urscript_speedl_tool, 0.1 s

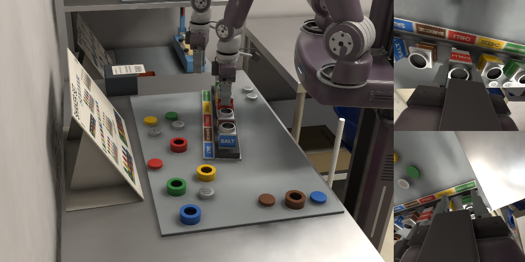R 23 661 1559, 0 100 -1, 16 1 99, 54. L 105 695 1397, 0 100 0, 0 0 100, 47. Base. Camera 796, 1 51 86, 100 -2 0

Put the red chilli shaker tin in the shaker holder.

speedl(in_tool([0.000, 0.000, 0.000, 0.00, 0.00, 0.00]), a=5) # right
rq_move(108) # right
speedl(in_tool([0.008, -0.007, 0.016, 0.00, 0.00, 0.00]), a=5) # left
rq_move(153) # left
set_base([0.000, 0.000, 0.00])
